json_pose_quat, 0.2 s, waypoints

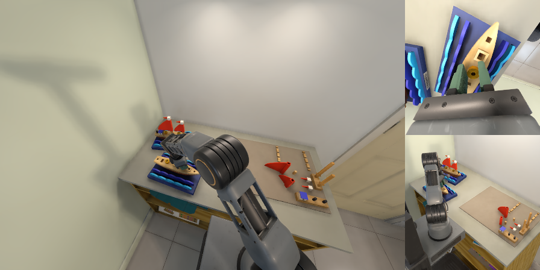R 374 396 918, 10 -17 -98, -87 -50 0, 24. Base. Camera 18 189 1556, 67 19 -71, 27 -96 0
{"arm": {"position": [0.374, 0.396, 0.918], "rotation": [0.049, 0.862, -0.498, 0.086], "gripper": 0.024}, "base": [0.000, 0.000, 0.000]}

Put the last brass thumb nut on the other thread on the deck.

{"arm": {"position": [0.372, 0.395, 0.916], "rotation": [0.072, 0.716, -0.691, 0.069], "gripper": 0.000}, "base": [0.000, 0.000, 0.001]}
